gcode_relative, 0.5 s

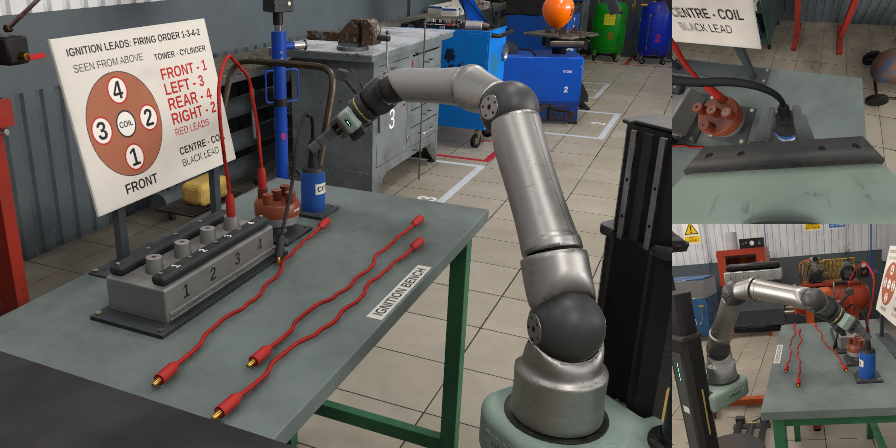R 124 -714 980, 60 -49 -63, -63 -77 0, 24. Base. Camera 832 754 1397, -43 -83 -35, -89 46 0

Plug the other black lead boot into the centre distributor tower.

G91 G1 X-6.2 Y7.9 Z9.1 A0.6 B0.3 C0.0 S24.1
